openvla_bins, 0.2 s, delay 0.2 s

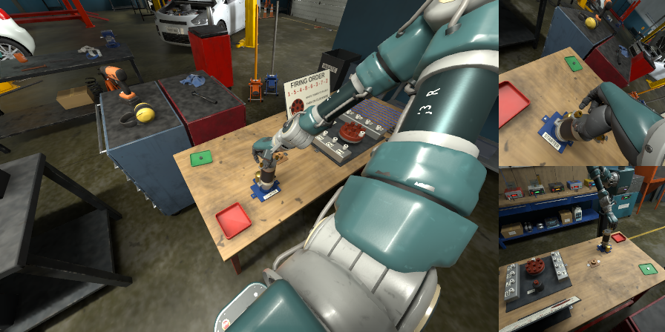R 48 -11 642, 0 65 76, -71 -53 46, 14, tips 15 27 124, 15 67 125, 7 44 74, -10 40 66, -21 39 59. Base. Head -38 50. Camera 1552, 0 -64 -77

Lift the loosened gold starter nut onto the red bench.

127 128 129 128 178 190 36 128 128 128 128 128 128 128 128 128 128 128 128 128 128 128 128 128 128 128 128
